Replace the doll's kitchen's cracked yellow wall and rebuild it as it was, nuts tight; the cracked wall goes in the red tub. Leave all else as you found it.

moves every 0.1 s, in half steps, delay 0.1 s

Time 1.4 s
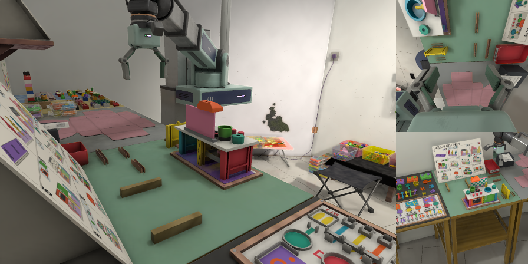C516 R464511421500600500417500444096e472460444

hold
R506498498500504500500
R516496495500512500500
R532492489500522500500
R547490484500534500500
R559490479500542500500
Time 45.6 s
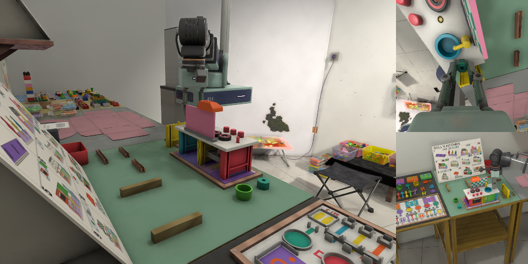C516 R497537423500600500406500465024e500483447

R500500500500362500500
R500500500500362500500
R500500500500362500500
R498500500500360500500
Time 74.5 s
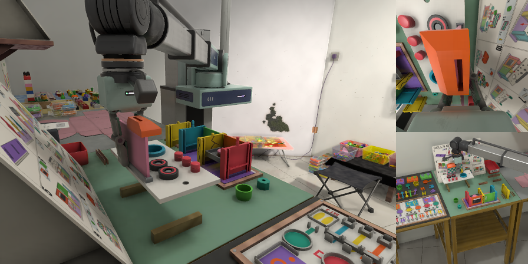C516 R471540348500600500418500443010e476483373

R498580496
R500564500
R500544502
R500530500500500500515
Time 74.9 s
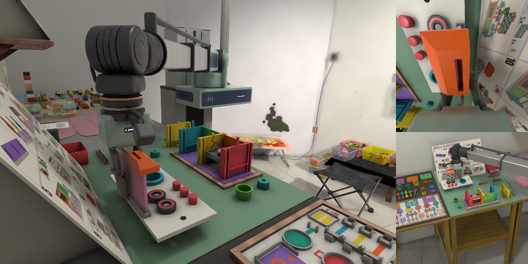C516 R470553347500600500418500443010e475495371

R500516500
R500508500
hold
hold
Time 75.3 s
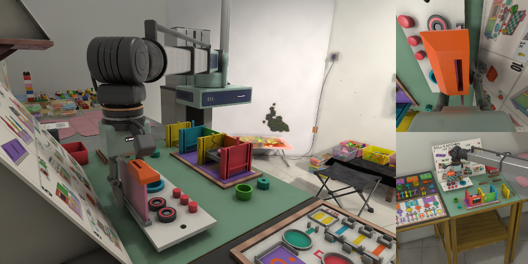C516 R470556347500600500418500443025e475499371

hold
R500482500
R500460500
R500426500
R502402502
R513388511
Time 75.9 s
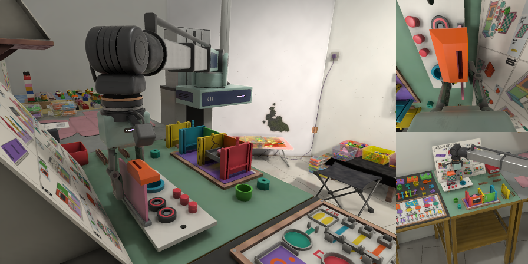C516 R470552347500600500418500443025e475494372

R529396525500500500483
R556430547
R581468566
R598496582
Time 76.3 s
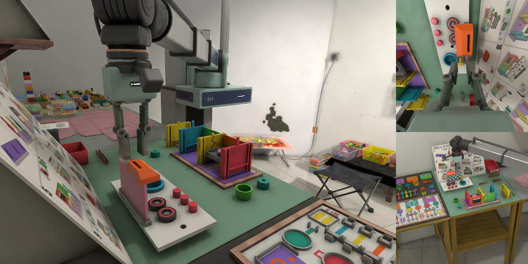C516 R474533350500600500418500443010e479479375

R602506587
R602508587
R602508587
R602508587
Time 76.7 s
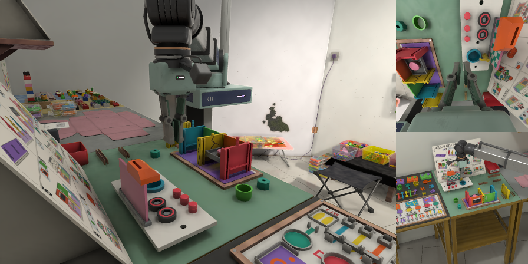C516 R489533363499600500418499443006e494479389

R602510585
R592514578
R579522566
R554536546
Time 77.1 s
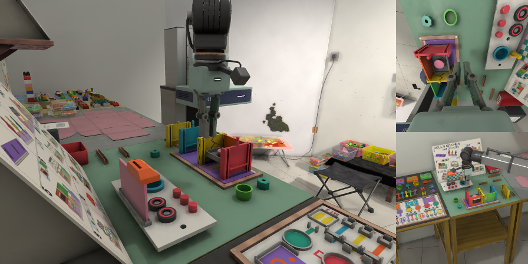C516 R508535379499600500418499443006e509480404

R531550527
R512554509
R504548504
R502532500
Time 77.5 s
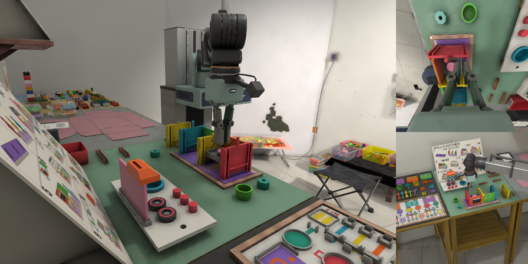C516 R515542385499600500418500443006e515487410

hold
hold
hold
hold
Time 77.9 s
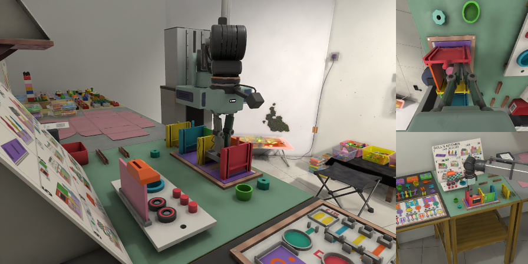C516 R515546385500600500418500443006e515490410

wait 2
R500508500
R500514500
R500522500
R500524500
R500524500
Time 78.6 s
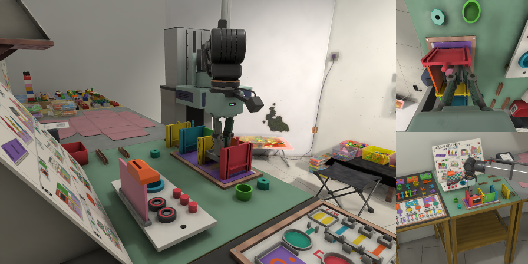C516 R515548385500600500418500443006e515492410

R500522500
R500516500
hold
hold
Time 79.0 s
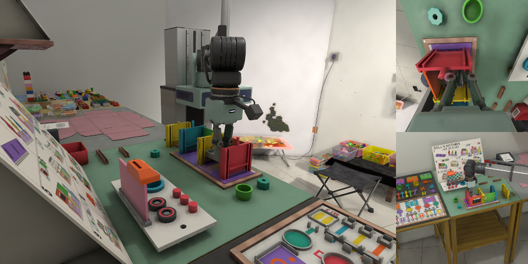C516 R515552385500600500418500443006e515495410

R500500500500500500493
hold
hold
hold
hold
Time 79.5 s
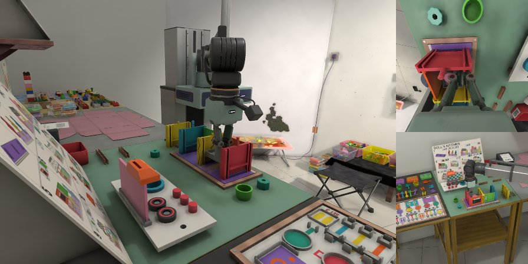C516 R515552385500600500418500443002e515495410

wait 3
R500494500
R500490502
R500480502
R500474502
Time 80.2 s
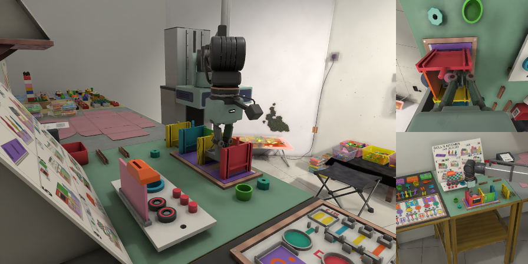C516 R515551385500600500418500443002e515495410

R500470500502500500500
R500470498506500504500
R502476496512500507500
R502482496519500513500
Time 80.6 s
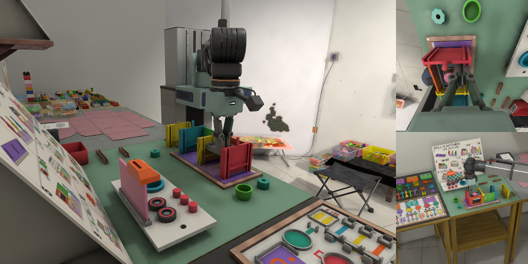C516 R515547385499600501418500443002e515491409

R502486496525500517500
R502488498529500521500
R500488498529500521500
R500490500525500517500
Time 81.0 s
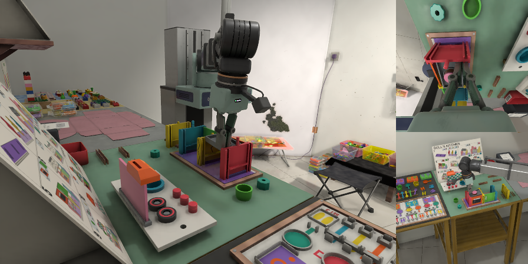C516 R515544384491599513418500443002e520489402

R498488502517500511500
R498484504506500504500
R496474506494500496500
R496464506483500489500
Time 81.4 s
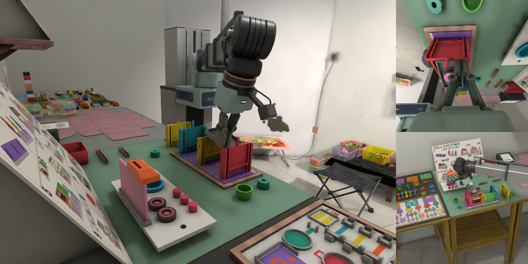C516 R515542385483596524418500443002e524489396

R496458506475500483500
R494454504471500479500
R486454495471500479500
R471460483473500481500
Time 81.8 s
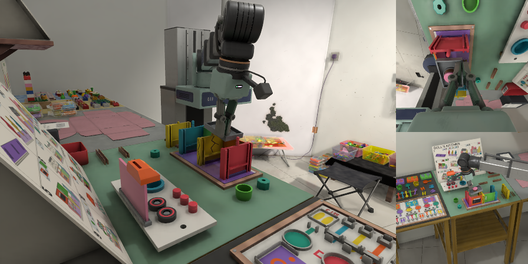C516 R515535386491599513418500443002e519481403

R448476464481500487500
R432494449490500492500
R421508440
R421518438
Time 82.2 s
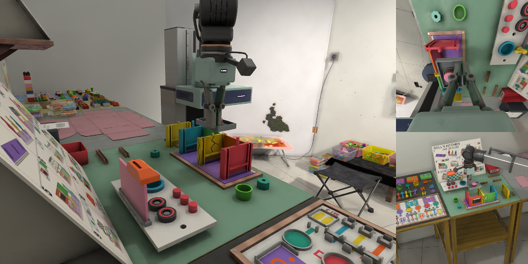C516 R507530381500600501418500443002e509477405

R433536447
R450556460
R471576477
R488588491
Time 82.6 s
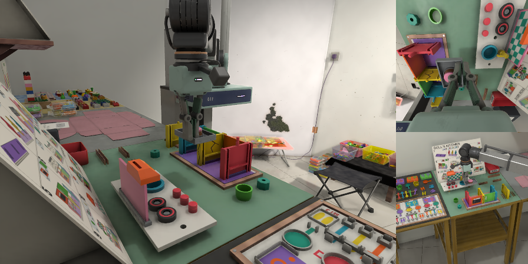C516 R496536372500600501418501443002e498481396

R496592498
R498592500
R500578500
R500562500
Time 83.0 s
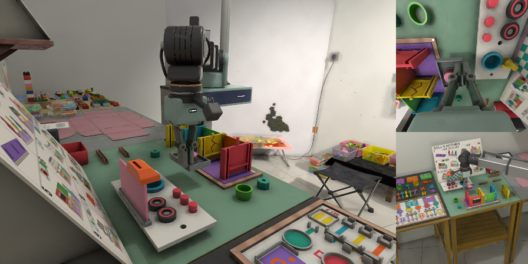C516 R494551370500600500418500443002e497494395

R500542500
R500528500500500500510
R500516500500500500503
hold
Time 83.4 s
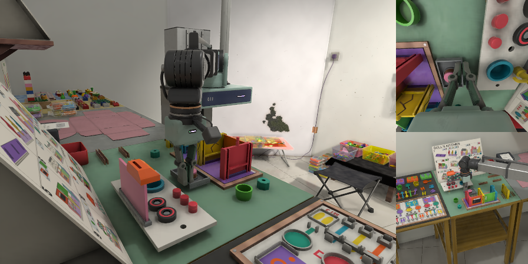C516 R494559370500600500418500443002e497502395

hold
hold
hold
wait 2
R500486500
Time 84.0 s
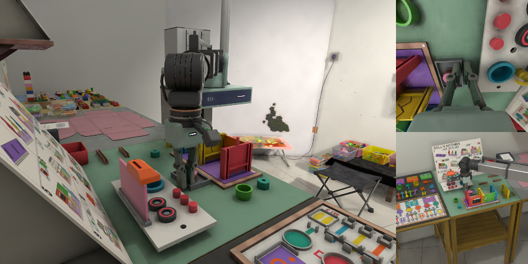C516 R494560370500600500418500443008e497503395

R500470500
R500450500
R500436502500500500540
R502416504500500500540
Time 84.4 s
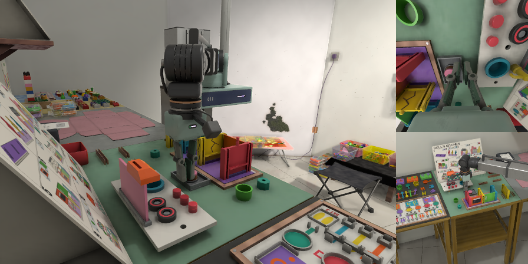C516 R494555370500600500418500443008e497499395

R507404512500500500540
R520412539500500500540
R533436569500500500540
R546468596500500500540
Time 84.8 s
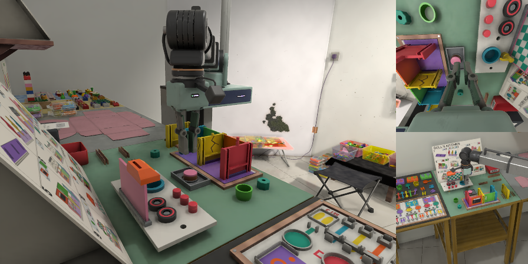C516 R496540374500600500418500443010e498486397

R553490608500500500540
R555502614500500500540
R553510610500500500538
R546522594
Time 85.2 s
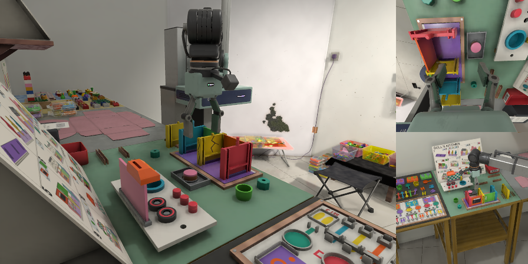C516 R504538392500600500418500443079e505483414

R535536570
R520548541
R511552520
R504550506
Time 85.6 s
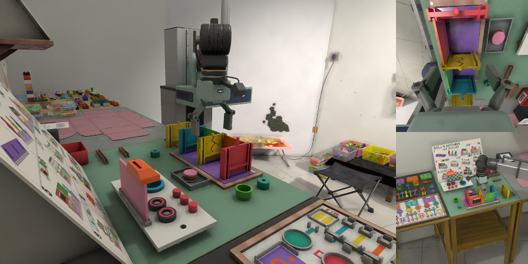C516 R510544403500600500418499443096e511488428

R500542502
R500526500
R500514500
hold
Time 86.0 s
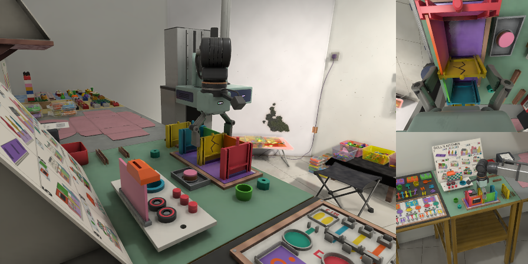C516 R510551403500600500418500443096e511494429

R500502500500500500484
hold
hold
hold
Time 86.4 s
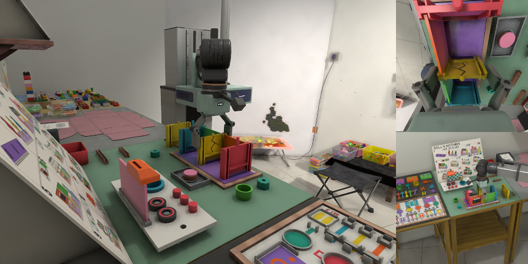C516 R510551403500600500418500443095e511495429

hold
hold
R500500500
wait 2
R500482500
R500464500
R500442500
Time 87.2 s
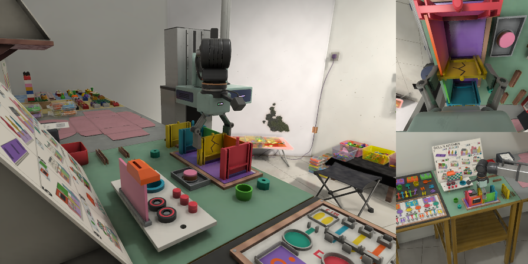C516 R510550403500600500418500443087e511494429

R500432500
R500426500
R500424500
R494422500
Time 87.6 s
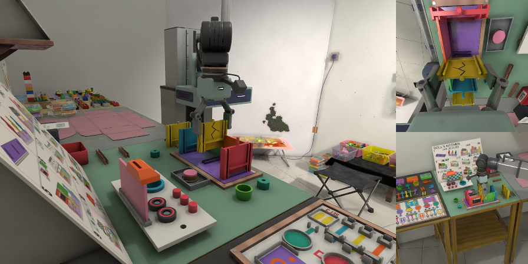C516 R510540403500600500418500443087e511485429

R482424499
R444448499
R406474498500502500500
R374498498
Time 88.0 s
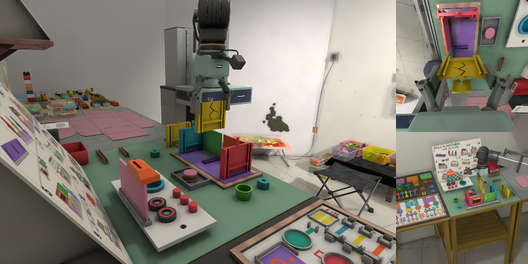C516 R509529403500600500418500443087e509475428

R362508496500502500500
R360512496500502500500
R360512496
R360512496
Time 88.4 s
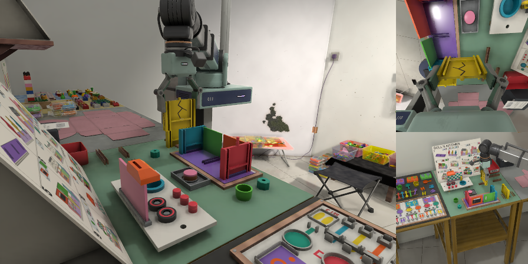C516 R486528403500600500417500444087e490475427

R360512496500502502500
R360512496
R360510496
R360510496500502500500
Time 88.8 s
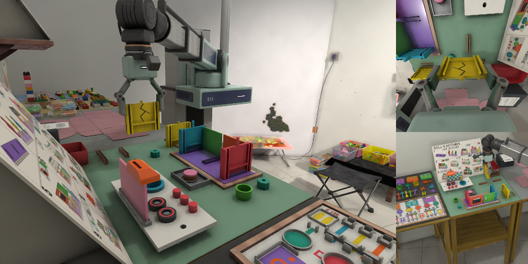C516 R462530402500600500417500444087e469476426

R360510496
R360512496
R360512498500502502500
R360512498
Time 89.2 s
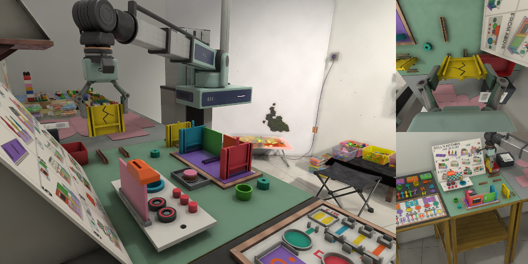C516 R438532402501600500416501445087e448478424

R362512498500502502500
R372514496
R390520497
R424530498
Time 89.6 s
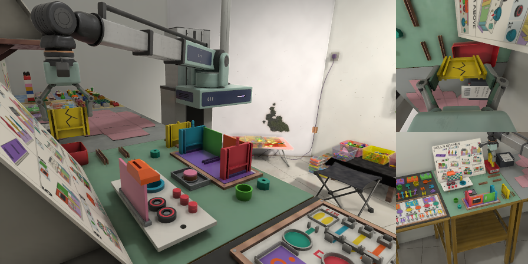C516 R415534401500600500416500446087e428480423

R458538500
R484532499500502500500
hold
hold
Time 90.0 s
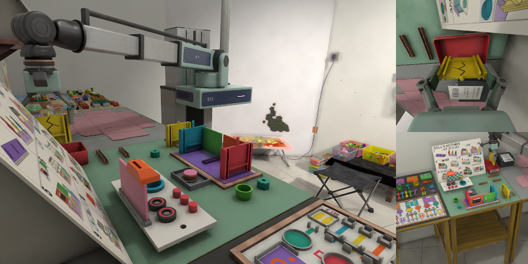C516 R405539401500600500416500446087e419484422

hold
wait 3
R498510506
R496522510
R496540510
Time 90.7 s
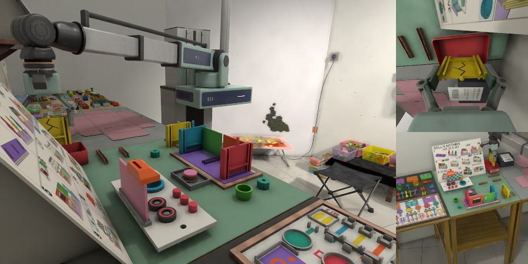C516 R405540401500600500415500447087e418485422

R498552506
R500550502
R500540500
R500528500
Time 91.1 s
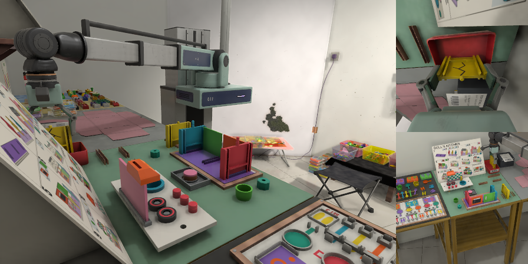C516 R405548402500600500415500447087e418492423

R500520500500500500510
R500512500
hold
hold
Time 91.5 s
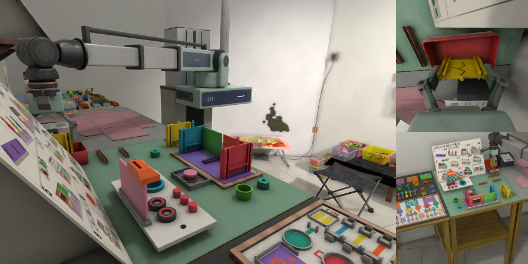C516 R405552402500600500415500447087e418495423

hold
hold
R500482500
R502462502
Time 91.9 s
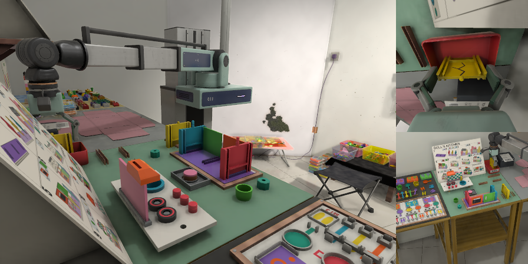C516 R405552402500600500415500447096e418495423

R508434504
R518418509
R545432522
R570460537500498500500
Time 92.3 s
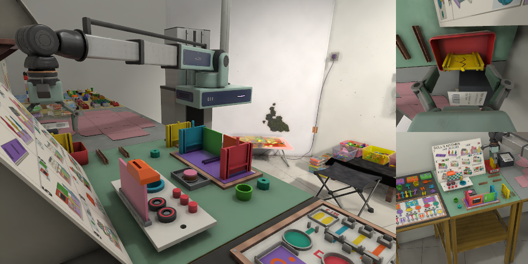C516 R406543403500600500415500447096e419488424

R590488546
R596500548
R598502548500498500500
R598504550
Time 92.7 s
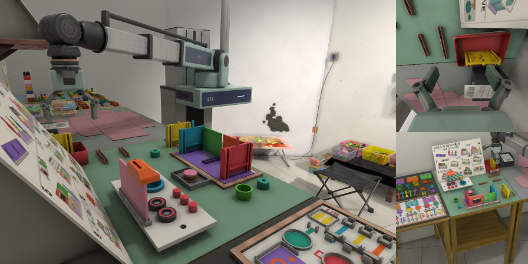C516 R419538409500600500416500446096e432483431

R600504549500498500500
R598504550
R598504550
R598504550500498500500
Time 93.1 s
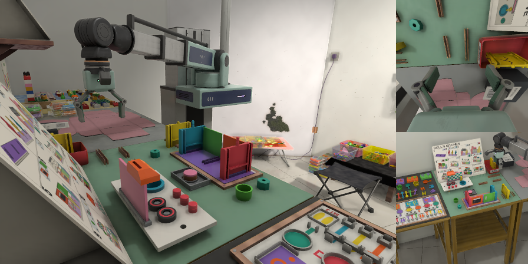C516 R435539418500600500416500445096e447484440

R598504550
R598504548
R598504548502498498500
R598504550
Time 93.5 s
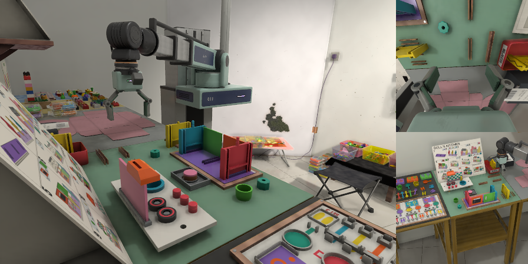C516 R452539426499600500417499445096e462485449

R598504550
R598504550500498500500
R596504548
R592504546
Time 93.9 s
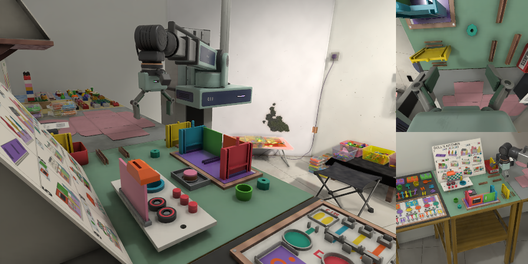C516 R467540433500600500417500444096e477486457

R578504538
R557504529
R533502517500498498500
R516500507
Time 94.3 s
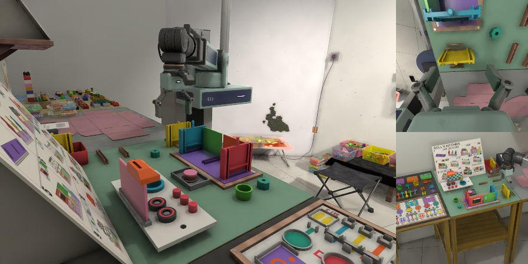C516 R482541441499600500418499443096e489486465

hold
hold
hold
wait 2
R500516500500498500500
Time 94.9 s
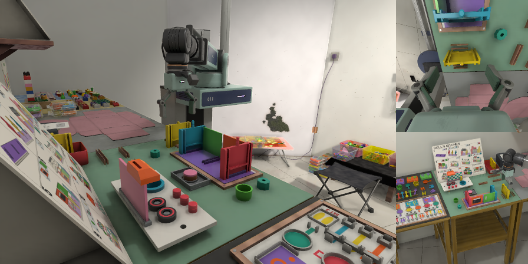C516 R484541442500600500418500443096e490486466

R500530498500494500500
R502546498
R502550498500494500500
R502550500
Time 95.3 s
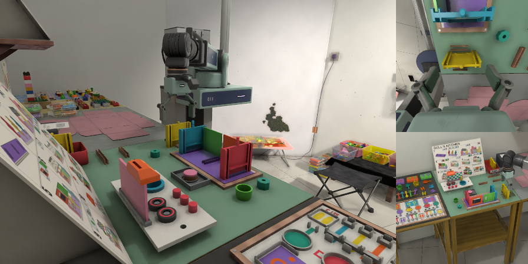C516 R484544442500600500419500441096e490490466

R500544500
R500528500
R500514500
hold
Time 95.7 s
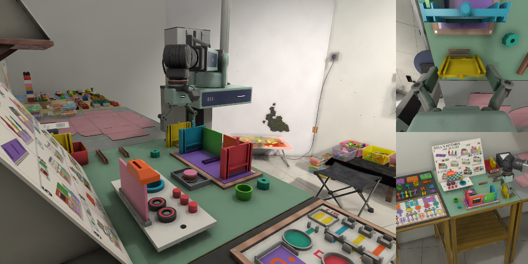C516 R485552442500600500420500440096e490496466

R500500500500500500484
R500500500
hold
hold
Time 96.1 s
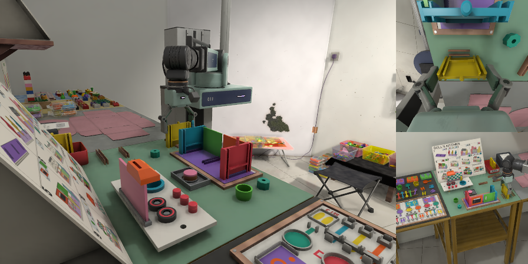C516 R485553442500600500420500440088e490496466

hold
hold
R500500500500500500492
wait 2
R500482500
R500462500
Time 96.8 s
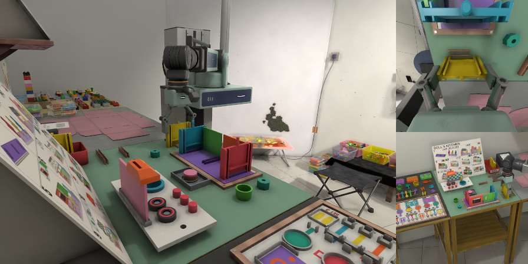C516 R485553442500600500420500440087e490496466

R500430500
R500408500
R502386496
R509378488
